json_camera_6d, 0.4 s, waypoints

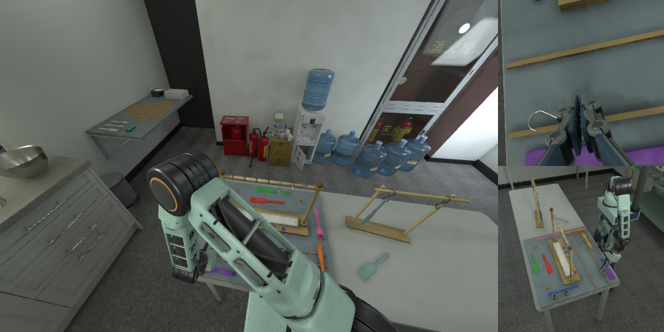R -167 391 761, 5 31 95, 99 7 -8, 1. Base. Camera 1600, 0 -74 -67
{"arm": {"position": [-0.167, 0.391, 0.761], "rotation": [0.094, -0.949, 0.302, 0.994, 0.074, -0.077], "gripper": 0.001}, "base": [0.000, 0.000, 0.000]}

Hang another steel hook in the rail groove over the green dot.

{"arm": {"position": [-0.162, 0.371, 0.780], "rotation": [0.094, -0.948, 0.304, 0.994, 0.073, -0.078], "gripper": 0.000}, "base": [0.000, 0.000, 0.000]}
